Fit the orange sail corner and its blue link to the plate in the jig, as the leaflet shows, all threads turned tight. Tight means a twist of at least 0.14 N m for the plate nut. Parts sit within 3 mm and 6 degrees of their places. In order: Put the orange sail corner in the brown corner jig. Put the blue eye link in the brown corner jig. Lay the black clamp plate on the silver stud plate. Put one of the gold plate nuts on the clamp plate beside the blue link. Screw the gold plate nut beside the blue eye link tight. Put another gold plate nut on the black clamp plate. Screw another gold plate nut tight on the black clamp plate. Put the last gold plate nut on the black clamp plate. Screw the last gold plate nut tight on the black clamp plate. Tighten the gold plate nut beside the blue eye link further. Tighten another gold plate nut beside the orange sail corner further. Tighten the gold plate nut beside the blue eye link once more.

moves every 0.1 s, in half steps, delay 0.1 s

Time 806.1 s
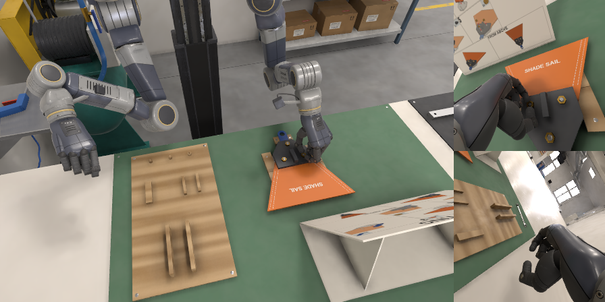C552 R414640346496592461568474432010t518529606i518565608m506543574r490540566l479539559e444650405 L552670379485599496443495582002t517466606i518441607m507457574r490460566l479461559e542663467

L500500500498530498500t503484491i503514492m500500497l501500497
L500500498491568498500t502486492i502512493m500500497r500500497l501499497
L500500498487592496500t502487493i502512494m500500497r500500497l501499498e527494513
L500500498485602497500t502488494i502510494m500500497l501500498
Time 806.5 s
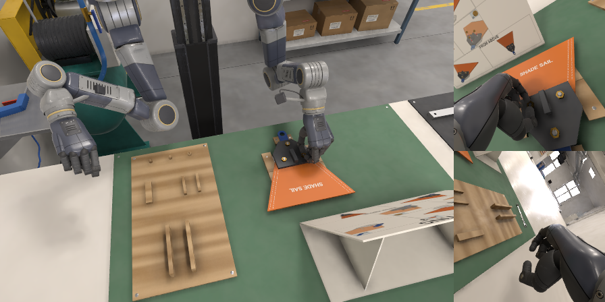C552 R414640346496592461568474432010t518529606i518565608m506543574r490540566l479539559e444650405 L552670379486599497473499596001t517465606i518441607m507457571r490460563l479460556e541663468

L498500498487598496500t502490495i502509495m500500497r500500497l500500498
L498500498487586498500t501493497i501507497
L498500500492552500500t500498499i500503499m500500501r500499500l500499500
L498500502498514500500t500501500i500499500m500500502r500500502l500500501
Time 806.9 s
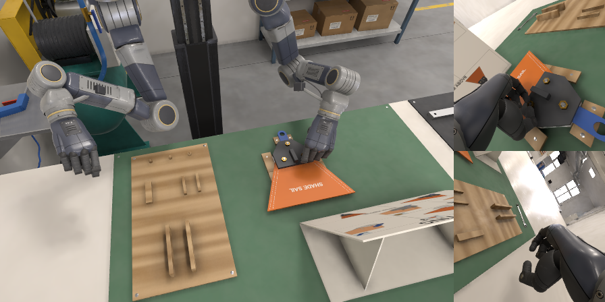C552 R414640346496592461568474432010t518529606i518565608m506543574r490540566l479539559e444650405 L552670378486599498541508591001t517464606i518441608m507457568r490460560l479460554e557658468

L496500503504470501500t500503501i500498500
L499500504508432500500t500504501i500497500
L499500506513410502500i500497500
L499500504515400501500t500498500i500503500m499500505r500500504l500501504
